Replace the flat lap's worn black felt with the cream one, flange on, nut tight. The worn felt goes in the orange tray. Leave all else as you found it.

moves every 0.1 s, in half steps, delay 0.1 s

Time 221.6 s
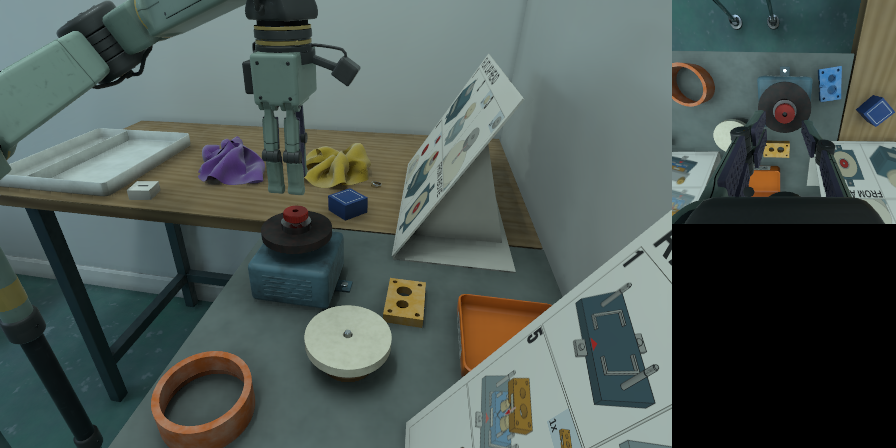C530 R483550373500600500520500598046e409515418

R500550503500494500500e492524507
R500548503e494520505
R499540502e494518505
R500530500e494514505
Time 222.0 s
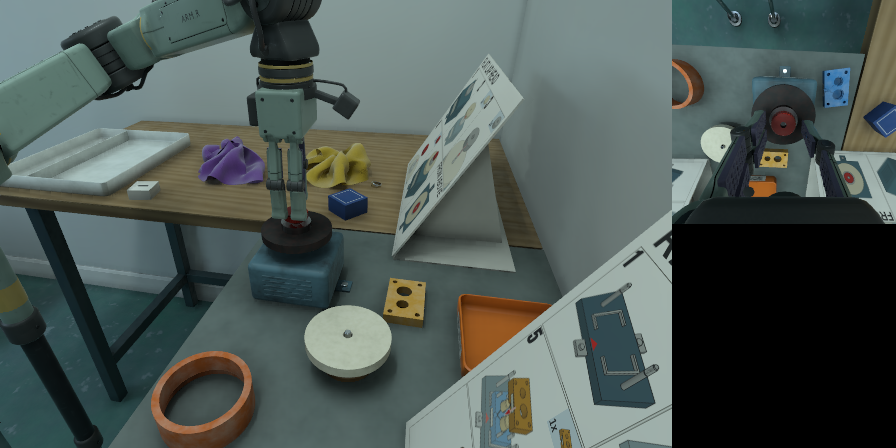C530 R483560373500600500518500598046e408520419

R500516500
R500504500
R500500500
R500500500500500500478
hold
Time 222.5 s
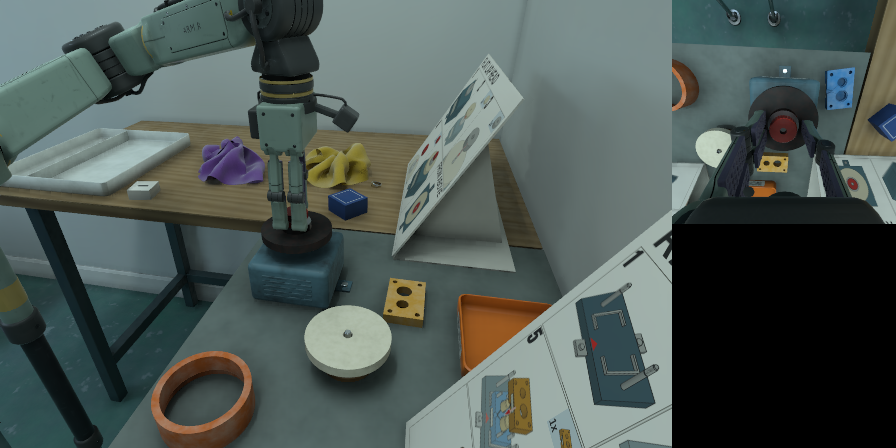C530 R483562373500600500517500598046e408521419

hold
hold
hold
hold
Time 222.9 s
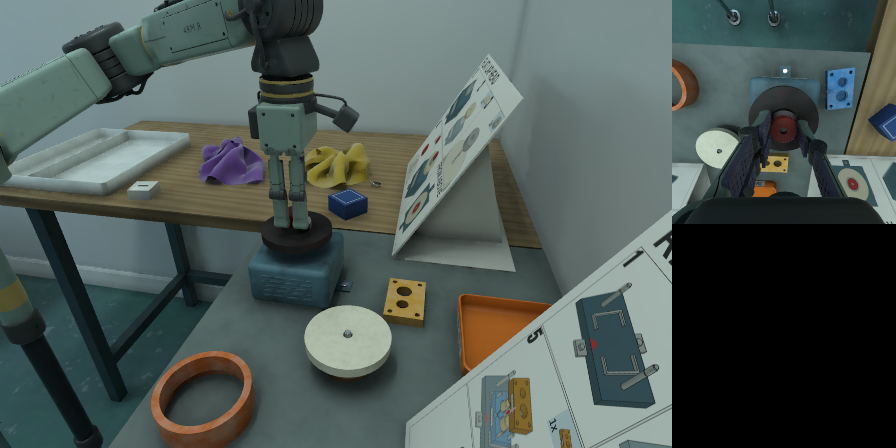C530 R483562373500600500518500598032e408521419

hold
hold
hold
hold
R500500500500454500500
